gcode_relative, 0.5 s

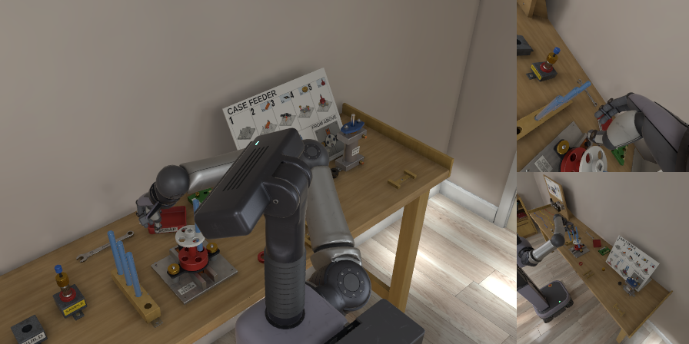R 506 16 222, 1 -1 -100, 99 12 1, 21, tips 13 23 105, 20 56 105, 5 56 105, -8 33 56. Base. Camera -403 395 1079, 63 -49 -60, -63 -78 -3

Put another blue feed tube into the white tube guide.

G91 G1 X0.3 Y55.3 Z-13.6 A0.1 B0.6 C17.0 S20.7
